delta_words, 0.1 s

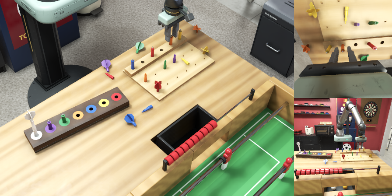R 110 1061 1231, 0 100 0, -73 0 -68, 28. Base. Camera 1130, 1 76 65, 100 -1 0

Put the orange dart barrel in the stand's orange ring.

R down 7 tipaway 0 B500500500
